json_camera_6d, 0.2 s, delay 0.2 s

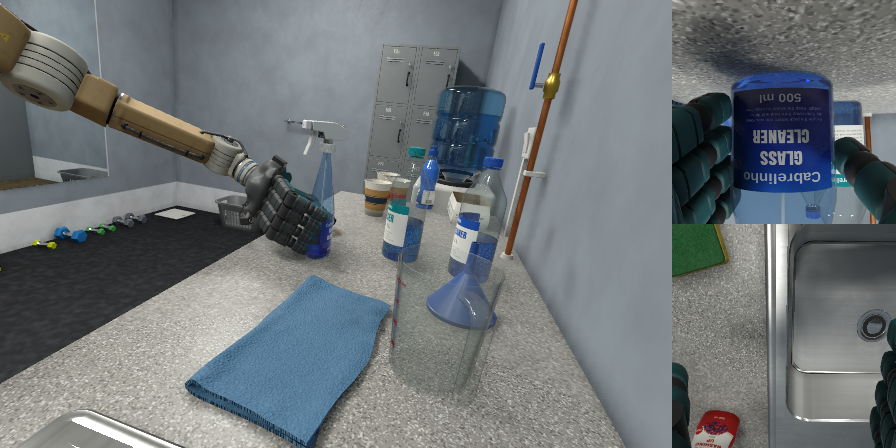R -197 146 -229, -11 95 28, 29 -24 93, 156, tips 0 -96 181, 43 93 184, 14 93 184, -14 93 184, -43 93 184. L -44 -4 771, 81 58 -13, 32 -25 91, 79, tips 0 53 183, 43 -52 186, 14 -52 186, -14 -52 186, -43 -52 186. Camera 292, 10 -95 -28
{"right": {"position": [-0.197, 0.146, -0.229], "rotation": [-0.950, -0.182, 0.252, 0.292, -0.241, 0.926], "gripper": 0.156, "thumb": [0.000, -0.096, 0.181], "index": [0.043, 0.093, 0.184], "middle": [0.014, 0.093, 0.184], "ring": [-0.014, 0.093, 0.184], "little": [-0.043, 0.093, 0.184]}, "left": {"position": [-0.044, -0.004, 0.771], "rotation": [-0.497, 0.778, 0.384, 0.321, -0.246, 0.914], "gripper": 0.079, "thumb": [0.000, 0.053, 0.183], "index": [0.043, -0.052, 0.186], "middle": [0.014, -0.052, 0.186], "ring": [-0.014, -0.052, 0.186], "little": [-0.043, -0.052, 0.186]}}

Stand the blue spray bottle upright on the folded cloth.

{"right": {"position": [-0.197, 0.146, -0.229], "rotation": [-0.950, -0.182, 0.252, 0.291, -0.241, 0.926], "gripper": 0.156, "thumb": [0.000, -0.096, 0.181], "index": [0.043, 0.093, 0.184], "middle": [0.014, 0.093, 0.184], "ring": [-0.014, 0.093, 0.184], "little": [-0.043, 0.093, 0.184]}, "left": {"position": [-0.042, -0.014, 0.766], "rotation": [-0.497, 0.778, 0.385, 0.322, -0.247, 0.914], "gripper": 0.065, "thumb": [0.000, 0.032, 0.181], "index": [0.043, -0.041, 0.185], "middle": [0.014, -0.041, 0.185], "ring": [-0.014, -0.041, 0.185], "little": [-0.043, -0.041, 0.185]}}
